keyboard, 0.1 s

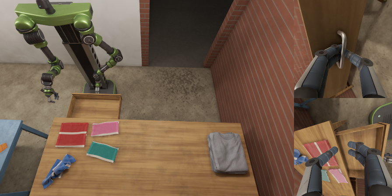R -862 1319 653, 1 98 -21, 18 21 96, 24, tips 0 -21 145, 12 20 146, -12 20 147. L -567 1611 868, -2 45 -89, 1 89 45, 0, tips 0 3 143, 12 -1 145, -12 -1 145. Base. Camera 2293, 0 89 46, 100 0 0

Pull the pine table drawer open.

R> x1 L> z4 thumb 0 10 2 index 0 -9 2 middle 0 -9 2
